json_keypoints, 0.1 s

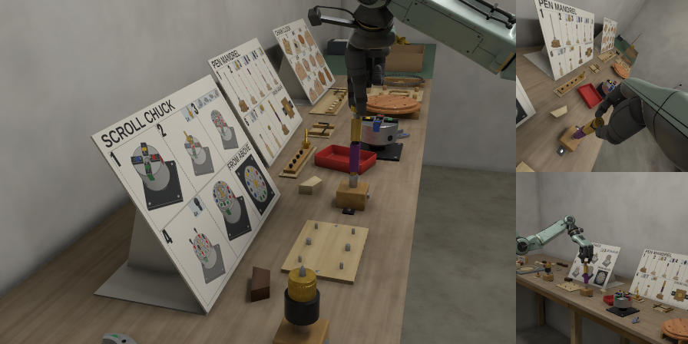R 564 -347 219, 0 -1 -100, -20 -98 1, 6, tips 12 37 149, 28 70 150, 8 54 83, -13 50 75. Base. Camera 768 598 468, -1 -92 -38, -100 2 -2
{"arm": {"points": [564.5, -346.1, 339.1, 566.6, -334.2, 219.0, 561.5, -359.5, 219.2], "thumb": [11.7, 37.1, 148.6], "index": [27.9, 69.9, 150.1], "middle": [8.4, 54.1, 83.3], "ring": [-13.5, 50.2, 74.7]}, "base": [0.0, 0.0, 0.000]}

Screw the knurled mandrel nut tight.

{"arm": {"points": [564.7, -346.1, 339.4, 566.3, -336.9, 219.3, 562.3, -356.5, 219.4], "thumb": [22.5, 50.3, 144.7], "index": [24.2, 58.6, 146.0], "middle": [8.4, 54.0, 83.0], "ring": [-13.4, 50.2, 74.8]}, "base": [-0.1, 0.0, 0.000]}
